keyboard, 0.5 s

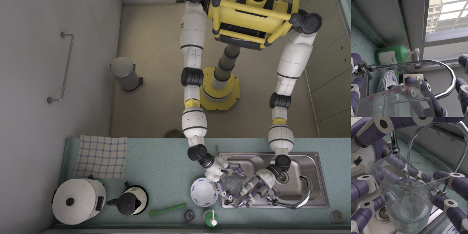R 351 1269 -48, 71 46 -53, -58 -5 -82, 104, tips 29 -66 234, 29 63 234, -29 61 234, -29 -64 234. L 373 1239 -125, -80 2 -60, -12 -99 12, 202, tips 29 117 235, 29 -117 235, -29 -117 234, -29 117 235. Camera 1389, -1 96 29, 100 1 0

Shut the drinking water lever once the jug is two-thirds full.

R> x15
